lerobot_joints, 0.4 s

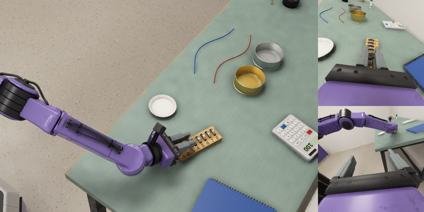R joints 114 42 41 95 51 -68 81, 509 -58 150, -9 99 -11, 99 8 -12, 94. L joints 92 -2 -34 41 111 49 103, 718 538 45, 36 88 -31, 93 -37 0, 19. Torso joints 677. Camera 995 -80 1135, -31 50 -81, 81 58 4
{"right_j1.pos": 114.1, "right_j2.pos": 41.9, "right_j3.pos": 40.8, "right_j4.pos": 94.6, "right_j5.pos": 50.6, "right_j6.pos": -67.6, "right_j7.pos": 81.2, "right_grip.pos": 100, "left_j1.pos": 92.4, "left_j2.pos": -1.7, "left_j3.pos": -33.6, "left_j4.pos": 40.6, "left_j5.pos": 110.6, "left_j6.pos": 49.5, "left_j7.pos": 102.9, "left_grip.pos": 21, "t1.pos": 677.2}

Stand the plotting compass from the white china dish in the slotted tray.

{"right_j1.pos": 114.1, "right_j2.pos": 41.8, "right_j3.pos": 40.8, "right_j4.pos": 94.6, "right_j5.pos": 50.6, "right_j6.pos": -67.6, "right_j7.pos": 81.2, "right_grip.pos": 100, "left_j1.pos": 88.8, "left_j2.pos": -0.5, "left_j3.pos": -34.4, "left_j4.pos": 35.2, "left_j5.pos": 110.1, "left_j6.pos": 52.5, "left_j7.pos": 101.8, "left_grip.pos": 17, "t1.pos": 677.3}
